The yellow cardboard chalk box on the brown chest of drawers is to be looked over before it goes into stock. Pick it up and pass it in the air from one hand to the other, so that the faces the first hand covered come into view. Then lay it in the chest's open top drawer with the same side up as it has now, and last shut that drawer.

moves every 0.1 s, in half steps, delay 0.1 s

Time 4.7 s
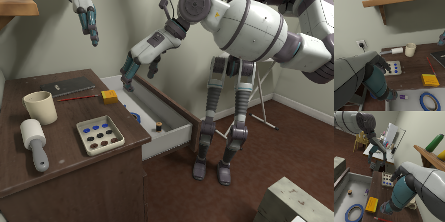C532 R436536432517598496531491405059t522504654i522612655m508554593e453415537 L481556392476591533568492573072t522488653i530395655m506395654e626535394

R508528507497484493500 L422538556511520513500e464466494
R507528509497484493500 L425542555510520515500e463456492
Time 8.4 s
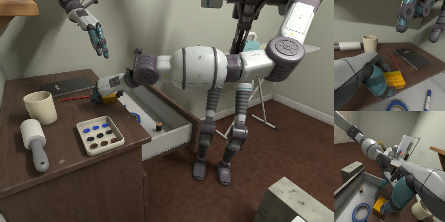C532 R439548436527596498552483416059t522504654i522612655m508554593e443432537 L445591425473577558590500543052t522477653i530405655m506404654e598541409

L506442494500498496500
R501502498 L513434489503494490500
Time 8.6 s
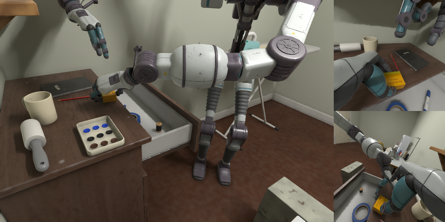C532 R439548436527596498552483416059t522504654i522612655m508554593e443432537 L445587425473577558591500543052t521477653i530405655m506404654e598539408

R511510486 L523436477506490487500e516450465
R521520468 L534452467506488483500e522452464
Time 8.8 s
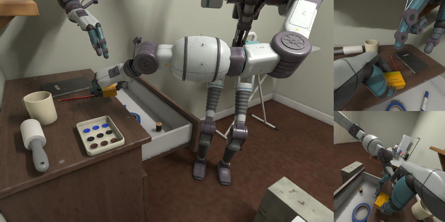C532 R439548436527596498552483416059t522504654i522612655m508554593e443432537 L446580424474577558589497545052t521477653i530405655m506404654e599535405

R526528457 L539468463507488481500e522460471
R528530454 L536480463508490484500e521470477
